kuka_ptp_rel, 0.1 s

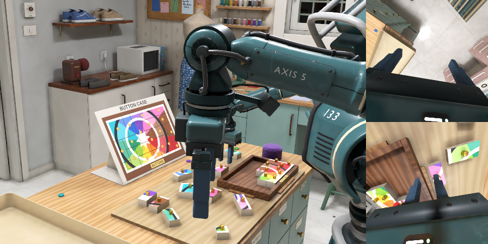R joints 102 85 -122 93 -90 70 -52, 374 -519 949, -1 0 -100, 86 -51 -1, 30. L joints -4 122 18 91 123 -101 11, 372 451 1290, 0 0 -100, 0 100 0, 110. Torso joints 487. Base. Camera 328 1016 1569, 13 -95 -30, -99 -15 2

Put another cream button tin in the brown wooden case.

R: PTP_REL {A1 -1.82, A2 -4.25, A3 0.77, A4 -6.16, A5 2.88, A6 -0.80, A7 -1.90}
L: PTP_REL {A1 0.16, A2 -0.07, A3 -0.04, A4 0.09, A5 -0.03, A6 -0.06, A7 0.04}
